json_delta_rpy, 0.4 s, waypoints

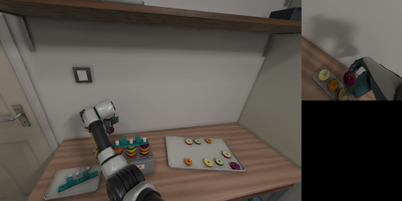R 703 -145 150, -1 0 -100, 94 -35 -1, 40, tips 15 18 124, 24 73 125, 7 74 125, -10 42 56, -22 42 51. Base. Camera 112 -50 622, 76 -48 -44, -52 -86 4

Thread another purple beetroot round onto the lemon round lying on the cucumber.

{"arm": {"position": {"x": 24.5, "y": 65.3, "z": -24.5}, "rotation": {"roll": 0.4, "pitch": -0.5, "yaw": 11.3}, "grip": 0.26, "thumb": {"thumb_x": 0.6, "thumb_y": 10.5, "thumb_z": -1.5}, "index": {"index_x": -1.3, "index_y": -5.3, "index_z": -0.8}, "middle": {"middle_x": -0.1, "middle_y": -5.0, "middle_z": -1.4}, "ring": {"ring_x": -0.2, "ring_y": 0.2, "ring_z": -0.1}, "little": {"little_x": 0.7, "little_y": -0.8, "little_z": 0.4}}, "base": {"forward": 0.0, "left": -0.1, "turn_left": 0.0}}
